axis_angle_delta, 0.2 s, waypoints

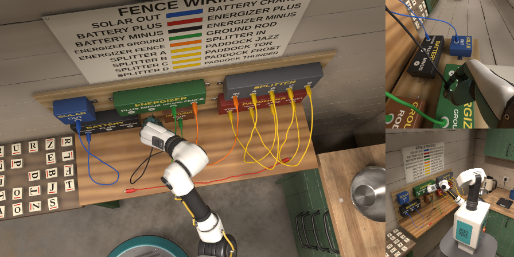R 581 -310 248, 77 -13 -62, 28 95 14, 2, tips 15 35 124, 16 59 125, 7 45 63, -10 43 56, -22 42 50. Base. Camera 244 -340 1293, 26 -8 -96, -29 -96 0

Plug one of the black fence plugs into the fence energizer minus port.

position: -0.1 0.0 0.0; rotation: -0.71 -0.67 0.19 0.1; gripper: 0.0; thumb: 0.0 0.9 -0.3; index: 0.2 -0.8 -0.2; middle: 0.0 0.0 0.0; ring: 0.0 -0.1 0.0; little: 0.1 -0.1 0.1
base: 0.0 0.0 0.0
